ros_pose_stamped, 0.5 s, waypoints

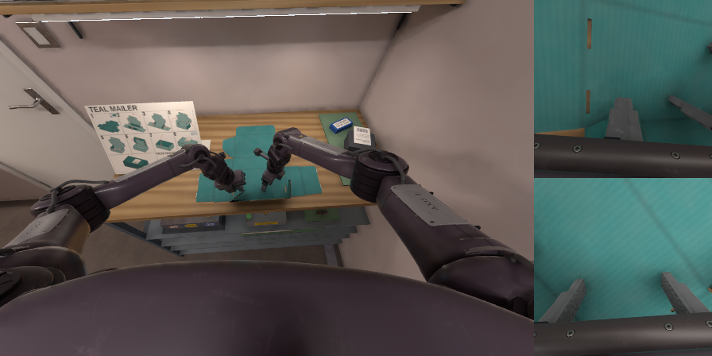R 553 12 16, 8 16 -98, 89 -46 0, 95. L 497 133 37, 17 -28 -94, 11 -95 30, 0. Base. Head 3 58. Camera 119 4 732, 53 2 -85, 4 -100 0
right_pose: {position: {x: 0.5532, y: 0.0116, z: 0.0162}, orientation: {x: -0.851, y: -0.517, z: -0.077, w: 0.047}}
right_gripper: {position: 0.0946}
left_pose: {position: {x: 0.4972, y: 0.1326, z: 0.0369}, orientation: {x: 0.983, y: 0.068, z: 0.076, w: 0.149}}
left_gripper: {position: 0.0000}
base: {forward: 0.0000, left: 0.0000, turn_left: 0.000}
head: {pan: 0.044, tilt: 1.011}

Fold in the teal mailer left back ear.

right_pose: {position: {x: 0.5526, y: 0.0104, z: 0.0023}, orientation: {x: -0.852, y: -0.515, z: -0.077, w: 0.046}}
left_pose: {position: {x: 0.5853, y: 0.2076, z: 0.0442}, orientation: {x: 0.983, y: 0.068, z: 0.157, w: 0.068}}
base: {forward: -0.0001, left: -0.0001, turn_left: 0.000}
